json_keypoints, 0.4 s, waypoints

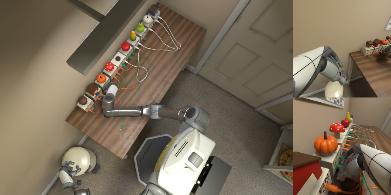R 699 -190 31, 52 -2 -85, -4 -100 1, 0, tips 18 40 122, 22 61 123, 7 49 68, -11 47 60. L 519 337 202, 0 -54 -84, -100 0 0, 5, tips 17 -36 122, 18 -66 124, 7 -47 80, -11 -44 72. Base. Camera 245 128 1513, 11 -27 -96, -84 -54 6
{"right": {"points": [636.7, -187.3, 133.6, 699.5, -180.3, 31.1, 698.7, -200.3, 31.2], "thumb": [17.9, 39.7, 121.5], "index": [22.2, 60.6, 123.3], "middle": [7.2, 48.7, 67.7], "ring": [-11.2, 47.1, 60.4]}, "left": {"points": [518.8, 402.5, 303.0, 506.7, 337.1, 202.3, 531.4, 337.2, 202.3], "thumb": [17.2, -35.7, 122.0], "index": [18.2, -66.4, 124.0], "middle": [6.7, -46.8, 79.7], "ring": [-10.7, -43.7, 71.5]}, "base": [0.0, 0.0, 0.000]}

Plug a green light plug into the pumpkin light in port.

{"right": {"points": [642.9, -187.2, 133.1, 705.7, -180.0, 30.6, 704.9, -200.0, 30.7], "thumb": [21.4, 61.7, 111.0], "index": [23.2, 40.6, 110.8], "middle": [7.2, 48.8, 67.1], "ring": [-11.1, 46.7, 60.0]}, "left": {"points": [519.5, 402.1, 302.8, 507.5, 336.8, 202.0, 531.9, 336.9, 202.0], "thumb": [17.6, -35.6, 122.0], "index": [18.5, -65.7, 123.9], "middle": [6.5, -47.1, 80.1], "ring": [-10.7, -43.7, 71.2]}, "base": [0.1, 0.0, 0.000]}
